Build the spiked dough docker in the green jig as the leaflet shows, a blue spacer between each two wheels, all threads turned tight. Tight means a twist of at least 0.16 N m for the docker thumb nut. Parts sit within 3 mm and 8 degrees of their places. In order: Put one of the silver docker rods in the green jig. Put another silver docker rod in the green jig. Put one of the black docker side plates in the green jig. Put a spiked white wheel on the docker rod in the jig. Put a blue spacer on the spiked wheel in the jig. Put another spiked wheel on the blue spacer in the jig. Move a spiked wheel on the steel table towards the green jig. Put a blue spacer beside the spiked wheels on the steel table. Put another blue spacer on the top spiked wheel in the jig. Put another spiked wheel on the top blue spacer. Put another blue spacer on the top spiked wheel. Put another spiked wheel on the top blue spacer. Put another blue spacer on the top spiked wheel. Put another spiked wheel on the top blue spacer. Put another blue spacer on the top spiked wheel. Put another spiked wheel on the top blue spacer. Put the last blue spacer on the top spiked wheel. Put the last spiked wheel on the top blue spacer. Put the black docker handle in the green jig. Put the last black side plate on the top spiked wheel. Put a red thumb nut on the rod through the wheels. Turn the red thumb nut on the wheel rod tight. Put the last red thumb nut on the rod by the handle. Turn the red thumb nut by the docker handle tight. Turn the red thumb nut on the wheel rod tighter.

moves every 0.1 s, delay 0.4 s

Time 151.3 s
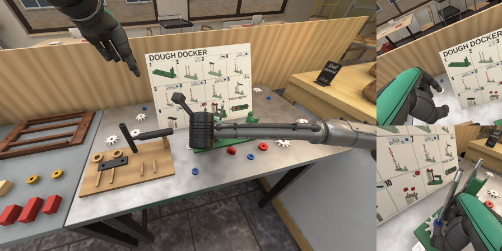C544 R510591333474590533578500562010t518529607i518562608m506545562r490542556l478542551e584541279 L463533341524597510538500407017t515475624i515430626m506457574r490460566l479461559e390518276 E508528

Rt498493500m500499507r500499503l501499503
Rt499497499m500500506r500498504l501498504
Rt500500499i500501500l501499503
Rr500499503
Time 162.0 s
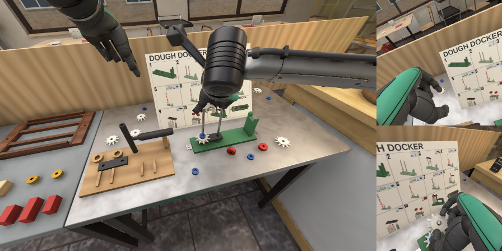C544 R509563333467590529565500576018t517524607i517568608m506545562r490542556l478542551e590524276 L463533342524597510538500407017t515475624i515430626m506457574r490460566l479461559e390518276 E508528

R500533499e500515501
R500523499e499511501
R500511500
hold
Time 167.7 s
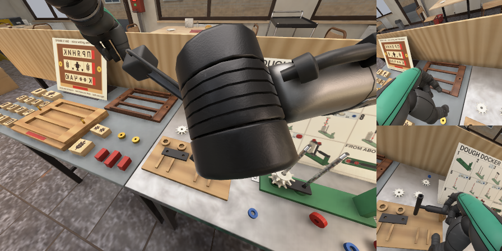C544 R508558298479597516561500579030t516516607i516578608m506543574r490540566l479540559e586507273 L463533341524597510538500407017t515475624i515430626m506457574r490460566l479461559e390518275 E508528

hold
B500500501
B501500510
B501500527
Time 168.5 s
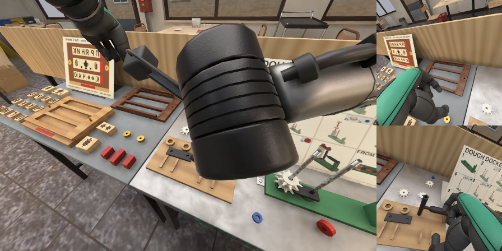C544 R508558298479597516561500579030t516516607i516578608m506543574r490540566l479540559e586508273 L463533341523597510538500407017t515475624i515430626m506457574r490460566l479461559e390518276 E508528

B502501547
B501501531
hold
hold
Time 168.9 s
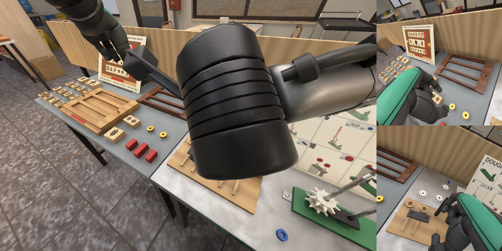C544 R508558298479597516561500579030t516516607i516578608m506543574r490540566l479540559e587508273 L463533341524597510538500407017t515475624i515430626m506457574r490460566l479461559e391518276 E508528

hold
hold
hold
hold
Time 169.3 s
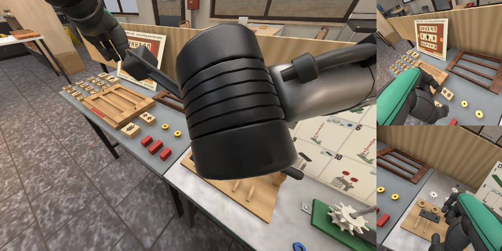C544 R508558298480597516561500579030t516516607i516578608m506543574r490540566l479540559e587508273 L463533341524597510538500407017t515475624i515430626m506457574r490460566l479461559e391518276 E508528

E490500
E467499
E435497
E401496
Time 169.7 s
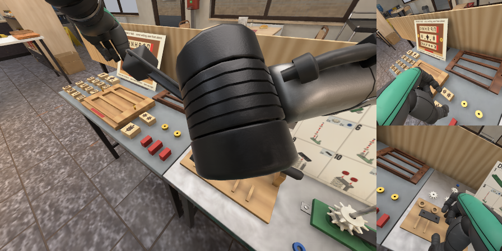C544 R508558298479597516561500579030t516516607i516578608m506543574r490540566l479540559e587508273 L463533341524597510538500407017t515475624i515430626m506457574r490460566l479461559e391518276 E508528

E374495
E357494
E352494
E358494
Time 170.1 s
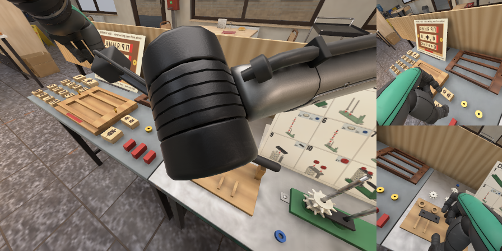C543 R493558298477597511544500590030t516516607i516578608m506543574r490540566l479540559e575508290 L440533331521597514556500417017t515475624i515430626m506457574r490460566l479461559e383518252 E496527

E377495
E406496
E442498
hold
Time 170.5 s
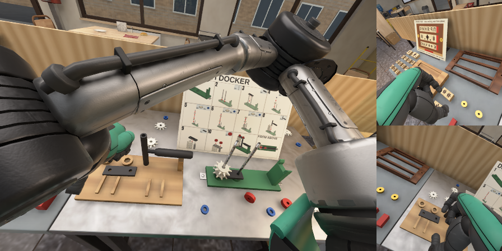C538 R455560282474597496486500599030t516516607i516578608m506543574r490540566l479540559e528510321 L393535280509597524593500463017t515475624i515430626m506457574r490460566l479461559e389520183 E461526

hold
hold
hold
hold
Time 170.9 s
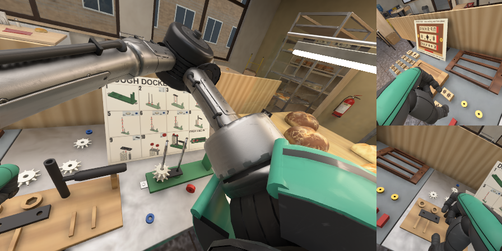C533 R441562265477597488455500589030t516516607i516578608m506543574r490540566l479540559e497511326 L382537243501597526600500495017t515475624i515430626m506457574r490460566l479461559e410522150 E442525

hold
R502494509500502500500e510492503
R505487520500504501500e524485509
R508478532500506502500e534489515
R510474539500507501500e538496518
R510470544500508501500
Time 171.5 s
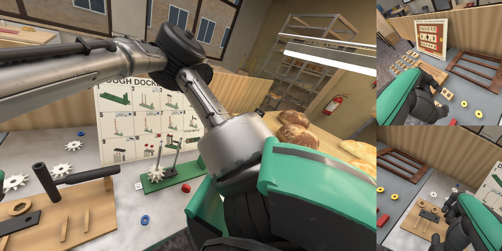C533 R440562265477597488454500589030t516516607i516578608m506543574r490540566l479540559e497510326 L382537242501597526600500496017t515475624i515430626m506457574r490460566l479461559e411522149 E441525

R510469546500508502500
R511470546501508502500
R511470546501508501500
R512471546501509501500e535504508
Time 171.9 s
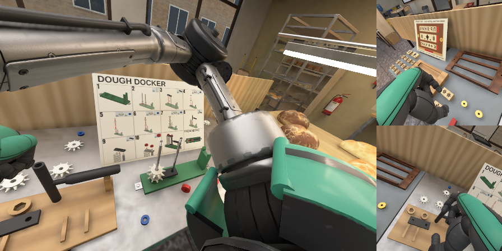C533 R444552279474596490462500592030t516516607i516578608m506543574r490540566l479540559e513507333 L382537242501597526600500496017t515475624i515430626m506457574r490460566l479461559e411522148 E441525

R515473546500509502500e534504504
R521479545501509502500
R528487544501509502500
R535497541501509501500
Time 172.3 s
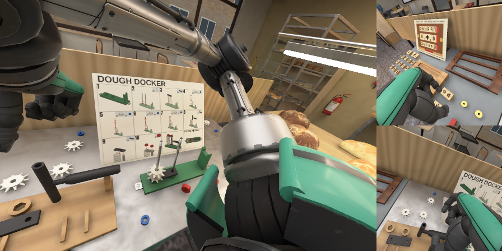C533 R448540299471595493473499596030t516516607i516578608m506543574r490540566l479540559e529510338 L382537242501597526600500496017t515475624i515430626m506457574r490460566l479461559e411522148 E441525

R540505537500510501500
R543509534500510502500
R544511533501509502500
R544512533501508501500
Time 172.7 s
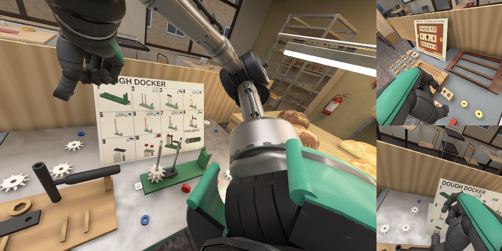C533 R458532318468595498486498599030t516516607i516578608m506543574r490540566l479540559e546517340 L382537242501597526600500496017t515475624i515430626m506457574r490460566l479461559e411522148 E441525

R544512533500508501500
R543511533500509501500
R543511533500509501500
R544511532501509501500e534532472
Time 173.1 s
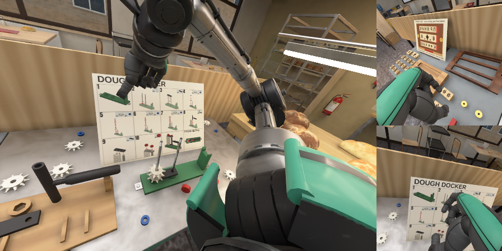C533 R476537333465594502499497600030t516516607i516578608m506543574r490540566l479540559e566530337 L382537242501597526600500496017t515475624i515430626m506457574r490460566l479461559e411522148 E441525

R544512532501509501500
R543512533500508501500
R543512533500508501500
R544511533501509502500e520521469
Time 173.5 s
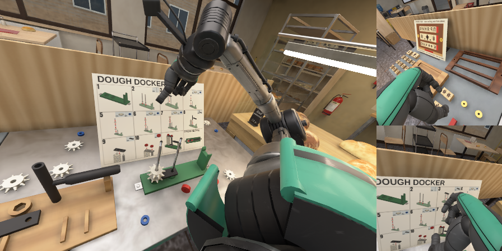C533 R495542347464593506512498599030t516516607i516578608m506543574r490540566l479540559e584543326 L382537242501597526600500496017t515475624i515430626m506457574r490460566l479461559e411522148 E441525

R544511533501509502500e515519472
R544512533500509501500e512516476
R544512533500509501500e509513479
R543511533501509502500e507511481
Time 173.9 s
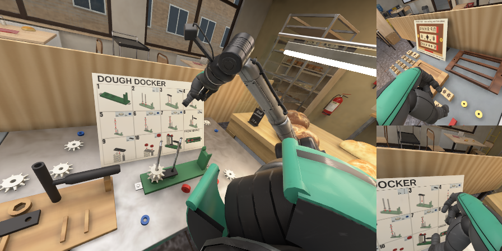C533 R514547361463592511524498597030t516516607i516578608m506543574r490540566l479540559e594553313 L382537242501597526600500496017t515475624i515430626m506457574r490460566l479461559e411522148 E441525

R543511533501509502500e506507484
R544513532501509501500e504505488
R543512533501509501500e502505492
R541513534501509501500
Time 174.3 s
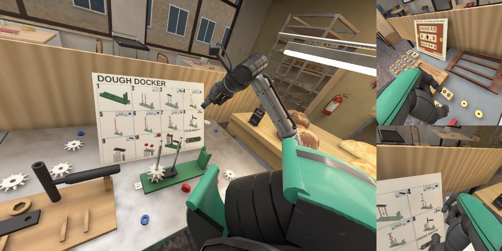C533 R532552375462591515536499593030t516516607i516578608m506543574r490540566l479540559e598559303 L382537242501597526600500496017t515475624i515430626m506457574r490460566l479461559e411522148 E441525

R537515536501509502500
R524522539
R509530542e494497514
R499534543501501500500e491497519
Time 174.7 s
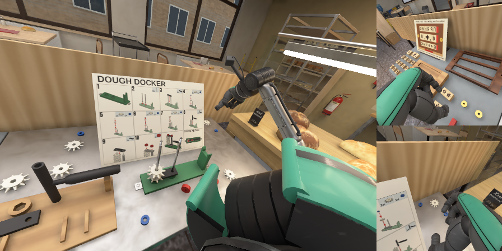C533 R551557389463590520547500588030t516516607i516578608m506543574r490540566l479540559e599561299 L382537242501597526600500496017t515475624i515430626m506457574r490460566l479461559e411522148 E441525

R494535543e489496522
R493536543501501500500e487495524
R493536542
R493535540
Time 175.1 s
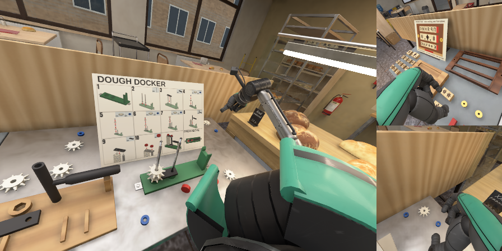C533 R560568406463590523552500585030t516516607i516578608m506543574r490540566l479540559e597560304 L382537242501597526600500496017t515475624i515430626m506457574r490460566l479461559e411522149 E441525

R494535535
R496532521
R497527508
R498516501
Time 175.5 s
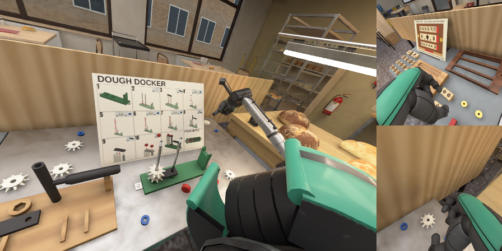C533 R558584424463590523553501585030t516516607i516578608m506543574r490540566l479540559e592557314 L382537242501597526600500496017t515475624i515430626m506457574r490460566l479461559e411522148 E441525

hold
hold
hold
hold
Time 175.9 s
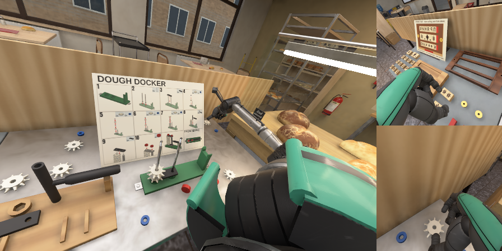C533 R557597431463590523553500585030t516516607i516578608m506543574r490540566l479540559e589555318 L382537242501597526600500496017t515475624i515430626m506457574r490460566l479461559e411522148 E441525

hold
R499499500
hold
R499500500
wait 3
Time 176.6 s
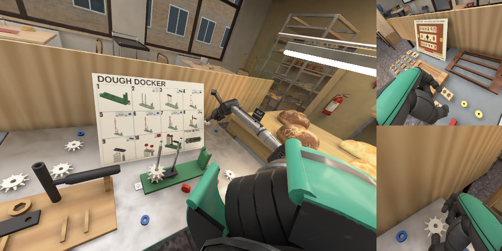C533 R556597431463590523553500585030t516516607i516578608m506543574r490540566l479540559e589555318 L382537242501597526600500496017t515475624i515430626m506457574r490460566l479461559e411522148 E441525

R500508503e497503502
R500517506e494503506
R500519505
R500516502
R500509500
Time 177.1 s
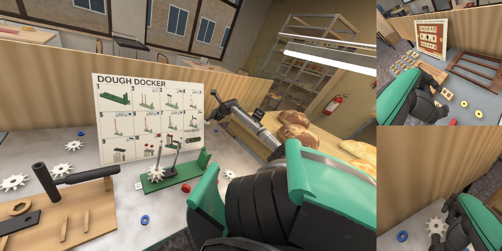C533 R556598432463590523553500585030t516516607i516578608m506543574r490540566l479540559e589555318 L382537242501597526600500496017t515475624i515430626m506457574r490460566l479461559e411522149 E441525

hold
hold
Rt500502499i500498499
Rt501508499i501492499
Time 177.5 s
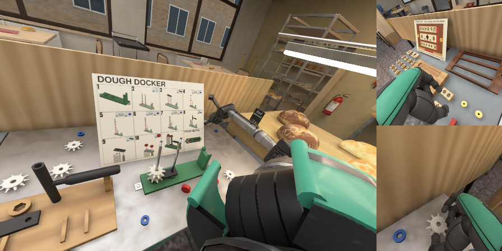C533 R556605433463590523553500585030t516516607i516578608m506543574r490540566l479540559e587556320 L382537242501597526600500496017t515475624i515430626m506457574r490460566l479461559e411522148 E441525

Rt501512500i501488500
Rt500502500i500498500
Rt500497500i500499500
Ri501498499
Rt500500499i501494499m500500499r500500499l500500499
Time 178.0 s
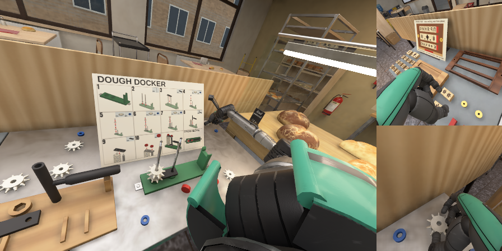C533 R556605433463590523553500585019t516523606i517571607m506543574r490540566l479540559e587556320 L382537242501597526600500496017t515475624i515430626m506457574r490460566l479461559e411522148 E441525

Rt500501500i500499500m500500501r500500501l500500501
Rt501505500i500498501m500500501r500500501
hold
Rt501505500
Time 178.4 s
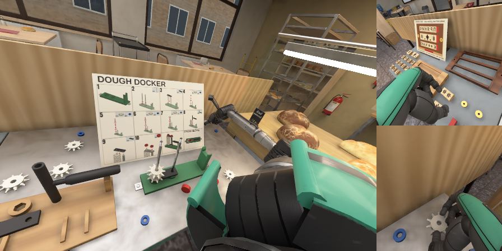C533 R556605433463590523553500585020t516521606i518567607m506543574r490540566l479540559e587556320 L382537242501597526600500496017t515475624i515430626m506457574r490460566l479461559e411522148 E441525

Rt500500499i500499500r500500499
Rt500502499i500497499m500500498r500500498l500500498
Rm500500497r500500497
Rt500503500m500500497r500500497l501500497
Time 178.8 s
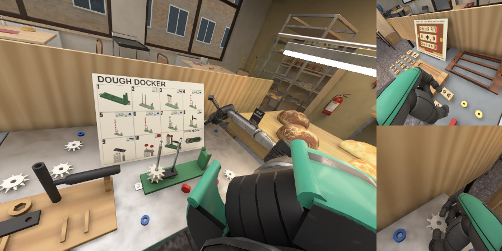C533 R556605433463590523553500585015t517525607i518566608m506543574r490540567l479540560e587556320 L382537242501597526600500496017t515475624i515430626m506457574r490460566l479461559e411522149 E441525

Rt500501501i500502501m500500502r500500501l500500501e501493502
Rm500500502
R500500500m500500502
hold
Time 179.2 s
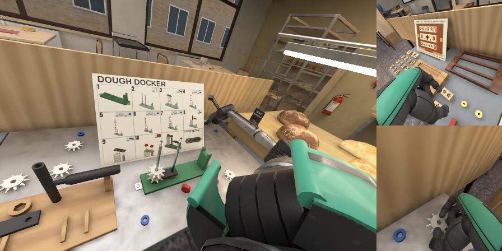C533 R556605433463590523553500585011t517527606i518563607m506543572r490540564l479540558e587556320 L382537242501597526600500496017t515475624i515430626m506457574r490460566l479461559e411522148 E441525

R500500500t500499500i499502500
Rt499493501i498508499
Rt498488500i498515499
Rt497488501i498516499
Rt500494500i499508500
Ri500499500
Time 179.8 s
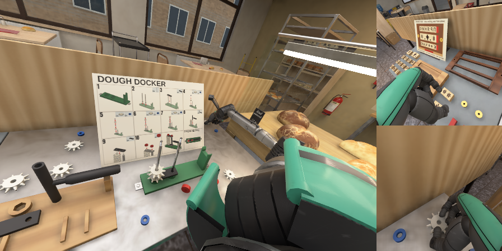C533 R556605433463590523553500585013t517527606i517566608m506543574r490540566l478540559e588554320 L382537242501597526600500496017t515475624i515430626m506457574r490460566l479461559e411522149 E441525

hold
R500500501
R501501502500501500500
R501501502
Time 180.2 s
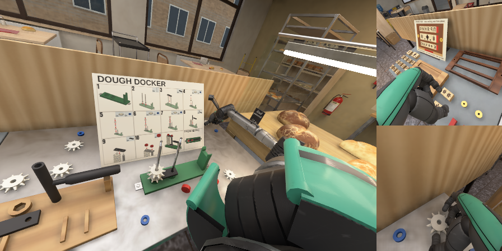C533 R556605433463590523553500585032t515515607i516582607m506543574r490540566l478540559e588554320 L382537242501597526600500496017t515475624i515430626m506457574r490460566l479461559e411522148 E441525

R500500501500501500500
R500500501
R500500500
hold
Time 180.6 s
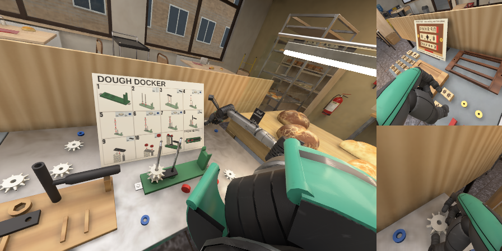C533 R556605434463590524554500584031t516516607i516578607m506543574r490540566l478540559e587554320 L382537242501597526600500496017t515475624i515430626m506457574r490460566l479461559e411522148 E441525

hold
R501500500
R502500499
hold
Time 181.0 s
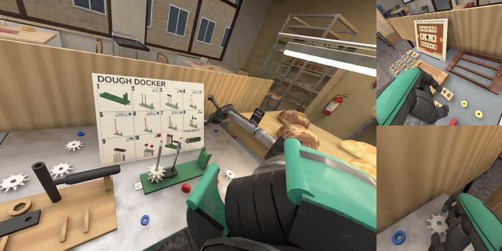C533 R556606434463590524554500584031t516516607i516578607m506543574r490540566l478540559e587554321 L382537242501597526600500496017t515475624i515430626m506457574r490460566l479461559e411522148 E441525

hold
hold
Rt500503499i500496500
Rt501509499i501491500
Rt501512500i501488501
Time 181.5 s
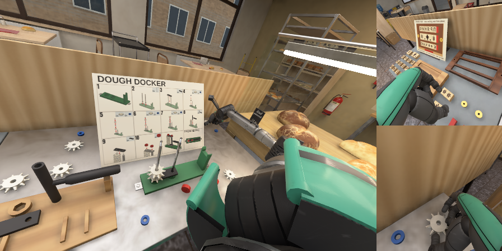C533 R557606434463590524554500584031t516516607i516578607m506543574r490540566l478540559e587554320 L382537242501597526600500496017t515475624i515430626m506457574r490460566l479461559e411522148 E441525

Rt500502500i500499500
Rt500496500i500501500
Rt499496499i500498499
Rt500500499i501493499m500500498r500501498l501500499
Rt500505499i501492498m500500497r500500497l501500497
